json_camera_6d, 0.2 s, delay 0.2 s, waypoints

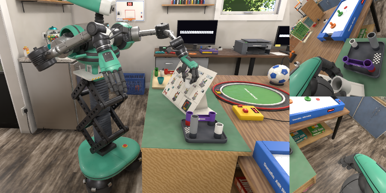R -102 -57 825, 15 75 65, 37 56 -74, 96, tips 15 -12 123, 21 106 124, 4 106 125, -13 107 122, -28 104 102. L 245 -89 1133, -1 92 40, -74 -27 61, 27, tips 15 -25 124, 24 -67 126, 6 -67 125, -10 -43 56, -22 -42 51. Base. Camera 1338, 0 -92 -38
{"right": {"position": [-0.102, -0.057, 0.825], "rotation": [0.917, -0.351, 0.191, 0.370, 0.563, -0.739], "gripper": 0.096, "thumb": [0.015, -0.012, 0.123], "index": [0.021, 0.106, 0.124], "middle": [0.004, 0.106, 0.125], "ring": [-0.013, 0.107, 0.122], "little": [-0.028, 0.104, 0.102]}, "left": {"position": [0.245, -0.089, 1.133], "rotation": [-0.670, 0.290, -0.683, -0.742, -0.269, 0.614], "gripper": 0.027, "thumb": [0.015, -0.025, 0.124], "index": [0.024, -0.067, 0.126], "middle": [0.006, -0.067, 0.125], "ring": [-0.010, -0.043, 0.056], "little": [-0.022, -0.042, 0.051]}, "base": [0.000, 0.000, 0.000]}

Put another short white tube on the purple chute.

{"right": {"position": [-0.102, -0.058, 0.825], "rotation": [0.912, -0.358, 0.200, 0.381, 0.560, -0.736], "gripper": 0.096, "thumb": [0.015, -0.012, 0.123], "index": [0.021, 0.106, 0.124], "middle": [0.004, 0.106, 0.125], "ring": [-0.013, 0.107, 0.122], "little": [-0.028, 0.104, 0.102]}, "left": {"position": [0.246, -0.014, 1.056], "rotation": [-0.740, 0.264, -0.619, -0.673, -0.280, 0.685], "gripper": 0.012, "thumb": [0.019, -0.057, 0.112], "index": [0.022, -0.049, 0.119], "middle": [0.005, -0.052, 0.119], "ring": [-0.011, -0.043, 0.055], "little": [-0.022, -0.042, 0.051]}, "base": [0.000, 0.000, 0.000]}
